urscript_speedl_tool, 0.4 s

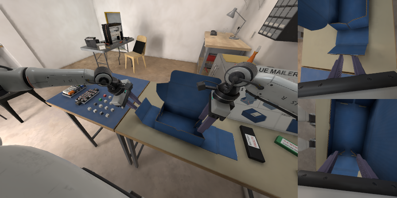R 248 396 271, -7 100 3, 43 0 90, 68. L -60 416 401, 45 87 22, -22 34 -91, 30. Base. Camera 475, 0 67 74, 100 0 0

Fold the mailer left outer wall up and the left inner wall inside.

speedl(in_tool([0.000, 0.000, 0.000, 0.00, 0.00, 0.00]), a=5) # right
rq_move(120) # right
speedl(in_tool([0.006, 0.010, 0.029, 0.03, -0.05, 0.02]), a=5) # left
rq_move(155) # left
set_base([0.000, 0.000, 0.000])
